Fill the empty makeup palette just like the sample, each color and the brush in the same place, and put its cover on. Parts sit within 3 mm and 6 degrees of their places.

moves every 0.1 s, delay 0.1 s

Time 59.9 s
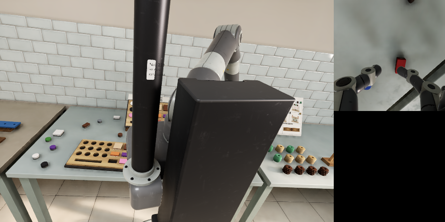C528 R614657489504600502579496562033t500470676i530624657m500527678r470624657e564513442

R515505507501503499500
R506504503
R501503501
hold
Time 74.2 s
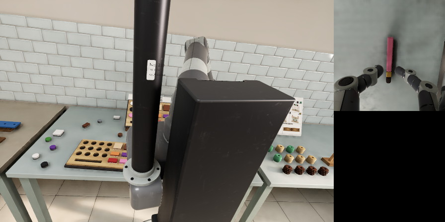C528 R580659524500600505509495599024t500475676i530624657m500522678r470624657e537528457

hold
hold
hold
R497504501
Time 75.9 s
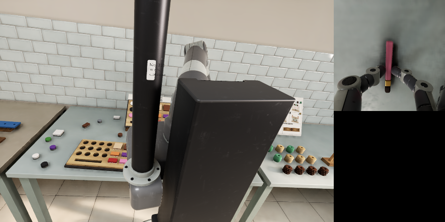C528 R578665524500600505509495599010t500480676i530620661m500514678r470621660e537532458

R499480499i500494504
R496464495500498500500i500496503r500496503
R492452489500494500500
R484451479500488500500i500497502r500498501e486451481
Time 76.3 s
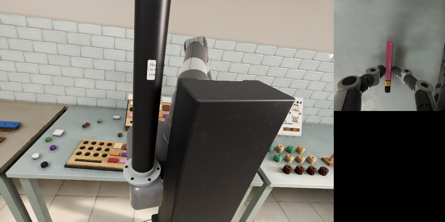C528 R577654523500600506507494600010t500480676i530614666m500514678r470615665e534519454

R475458468499482500500i500498501r500498501e484450477
R467473460499477500500e488452474
R464486455499473500500i500499500r500497502
R462496452498472500500
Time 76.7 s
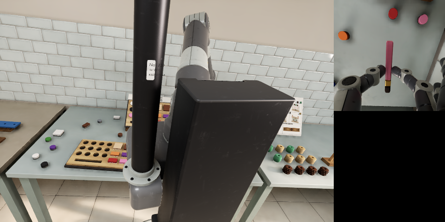C528 R565639508499600507477493597010t500480676i530611667m500514678r470612666e529498443

R460499452498472500500
R458500452499471500500
R458500453499471500500
R458500454499471500500
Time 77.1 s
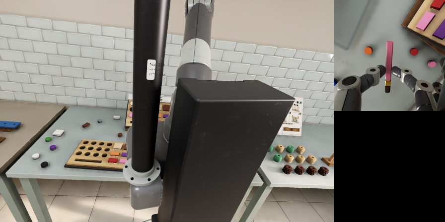C528 R547638487497600505438494578010t500480676i530610667m500514678r470611668e527485432

R457500456499472500500
R456500457499472500500
R455500458499471500500
R454500460499471500500
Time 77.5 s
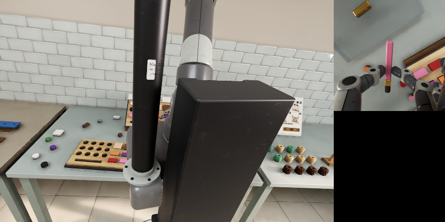C528 R528638468496600503410495544010t500480676i530610667m500514678r470610668e524478425

R452500461499471500500
R451500462499471501500
R450500464499471501500
R449500466499471500500
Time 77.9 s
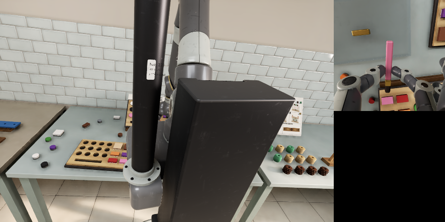C528 R506638451495600501400495500010t500480676i530610667m500514678r470610668e515475419

R447500467500471500500
R446500468500472500500e467499487
R446500469499472501500e466501486
R446500471499471501500e468502486
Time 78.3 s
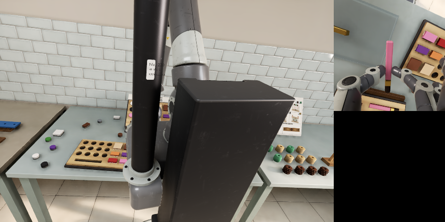C528 R483638437496600498410496457010t500480676i530610667m500514678r470610668e499474413

R445500472499471500500e469503487
R444500474500472500500
R443500475500472501500
R443500476499472501500
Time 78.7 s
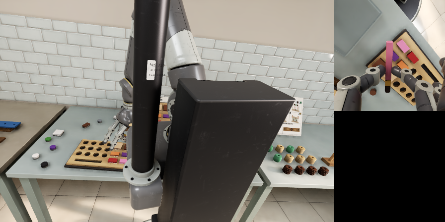C528 R458638425497600497437496423010t500480676i530610667m500514678r470610668e485476407

R443501477499472500500
R443504478500472501500
R444510478500474501500
R452522481500477501500
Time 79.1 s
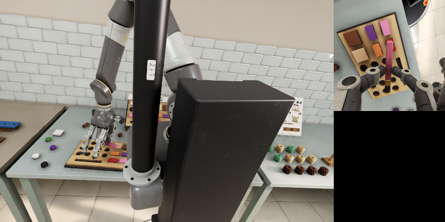C528 R433639415499600495475495403010t500480676i530610667m500514678r470610668e472483405

R461532486500482501500e462532501
R477534492500489501500
R490529496500495501500
R498518499
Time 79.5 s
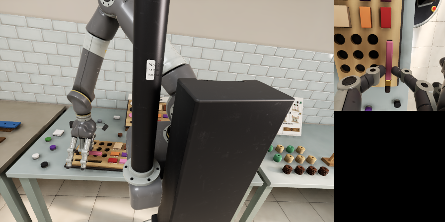C528 R418653410501600495499495400010t500480676i530610667m500514678r470610668e459495406

R500509501
R501503501
hold
hold
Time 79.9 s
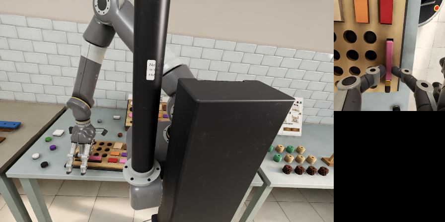C528 R418657410500600495499495400010t500480676i530610667m500514678r470610668e458497407

hold
R501503499500499500500
R502506498
R502508498
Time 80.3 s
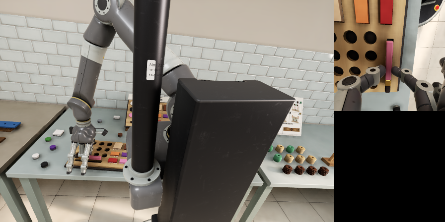C528 R418657409500600495500495400010t500480676i530610667m500514678r470610668e457498407

R501507500
R500504500
R500502500
hold
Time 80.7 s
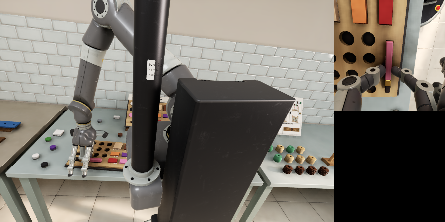C528 R419660409500600495500495400010t500480676i530610667m500514678r470610668e456499407

hold
hold
R500500499m500498499
Rt500501500m500499500
Rt500499500m500501500
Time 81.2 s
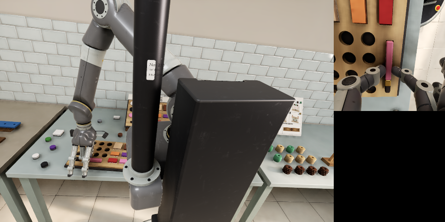C528 R419660409500600495500495400011t500480676i530610667m500514678r470610668e456500407

Rt500497500m500502500
Rt500496500m500503500
Rt500495500m500504500
hold
